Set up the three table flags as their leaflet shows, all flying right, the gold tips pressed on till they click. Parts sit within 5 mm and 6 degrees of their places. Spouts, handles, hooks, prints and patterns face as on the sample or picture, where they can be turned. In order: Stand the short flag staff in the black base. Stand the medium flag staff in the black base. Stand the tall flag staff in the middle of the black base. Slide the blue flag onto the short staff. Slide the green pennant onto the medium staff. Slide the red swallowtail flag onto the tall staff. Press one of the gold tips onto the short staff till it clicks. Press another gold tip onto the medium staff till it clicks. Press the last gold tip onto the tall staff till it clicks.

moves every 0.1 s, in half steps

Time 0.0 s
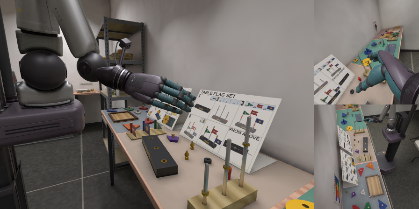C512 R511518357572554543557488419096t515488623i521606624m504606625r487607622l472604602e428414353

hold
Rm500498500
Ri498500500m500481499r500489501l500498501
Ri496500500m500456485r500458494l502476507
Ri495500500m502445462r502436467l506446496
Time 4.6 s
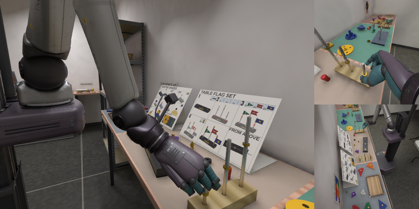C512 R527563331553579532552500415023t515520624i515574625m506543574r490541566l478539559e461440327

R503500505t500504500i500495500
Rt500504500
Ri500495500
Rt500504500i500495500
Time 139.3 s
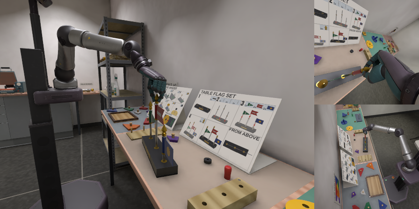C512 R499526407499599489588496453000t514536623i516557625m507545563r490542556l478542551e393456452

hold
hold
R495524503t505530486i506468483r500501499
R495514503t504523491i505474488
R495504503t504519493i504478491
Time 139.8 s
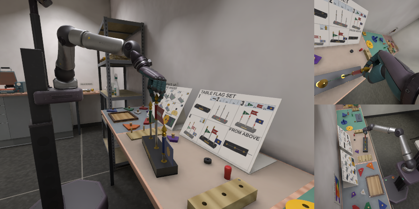C512 R499526407499599489588496453001t514535623i516557625m507545563r490543556l478542551e393456452

R498498501t503517494i503481492
R498496501t503515495i503483493
Rt502514496i503485495
Rt501513496i502486495
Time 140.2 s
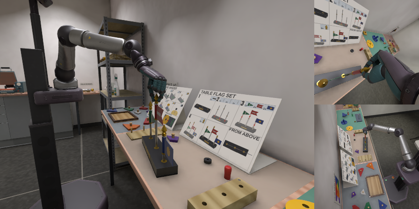C512 R499526407497599490588498453002t515534624i516557625m507545563r490543556l478542551e393456452

Rt501512496i502487495
Ri501488495
Rt501512497i502488496
Rt501508498i501493498
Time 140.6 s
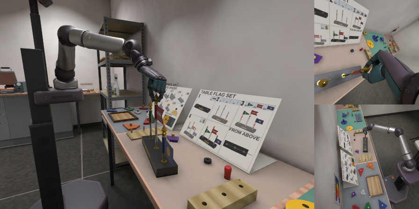C512 R499526407497599490588498453003t514533624i516557625m507545563r490543556l478542551e393455452

Rt500502500i500498500
R498496501t500499500i500501500
Rt500497500i500503500
Rt500494499i499508499m500500501r500499501l500500501
Rt501480499i499523499m500499505r500498504l501498503
Rt501476500i499528500m500499504l500499503
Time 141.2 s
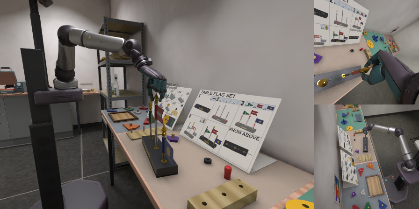C512 R499526407497599490588498453016t514525624i515567625m507545564r490542557l478541552e393455452

Rt501482500i500520500m500499507r500498506l501498505
R498494501m500500506r500500504l500499503
R498476501t500498500m500500506r500500504
R496454501r500500502l500500502
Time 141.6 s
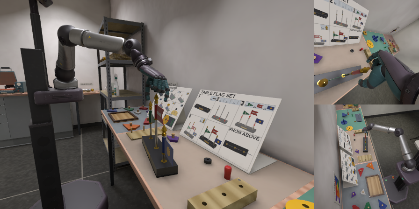C512 R499525407497599490588498453044t515507624i515587625m507544572r490541563l478539556e393455452

R496434501m500500502r500499503
R488428497r500500502e485482503
R466432488r500500502l501500502e468476494
R443442474e449470488
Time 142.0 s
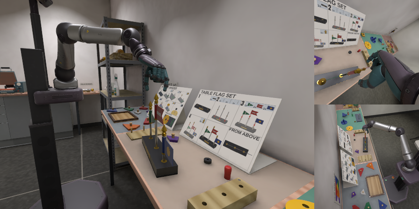C512 R497514407497599490588498453044t515507624i515587625m507544574r490540566l478539558e390451453

R423450463e435466486
R416458463e431468487
R427468468
R446476477
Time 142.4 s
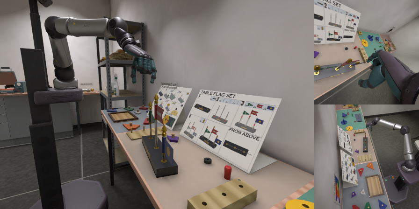C512 R484506400497599490588498453044t515507624i515587625m507544574r490540566l479539560e379445451

R470488489
hold
R496498501
hold
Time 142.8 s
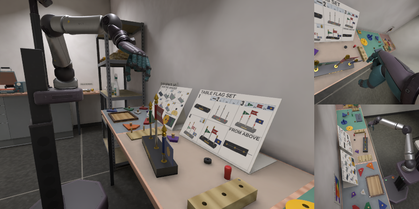C512 R481505399497599490588498453044t515507624i515587625m507544574r490540566l479539560e376444451

hold
hold
hold
hold
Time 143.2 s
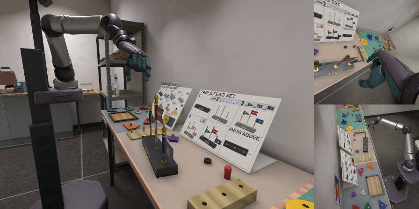C512 R481505399497599490588498453044t515507624i515587625m507544574r490540566l479539560e376444451

hold
hold
hold
hold
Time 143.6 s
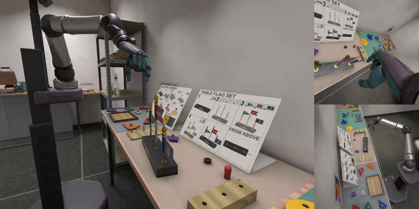C512 R481505399497599490588498453044t515507624i515587625m507544574r490540566l479539560e376444451

done
